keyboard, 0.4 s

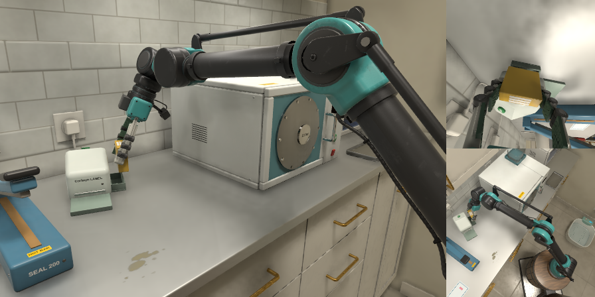R -276 284 828, -40 91 -15, 37 0 -93, 69. Camera 1274, 1 31 95, 100 -2 0

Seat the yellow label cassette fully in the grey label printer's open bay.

> a1 x14
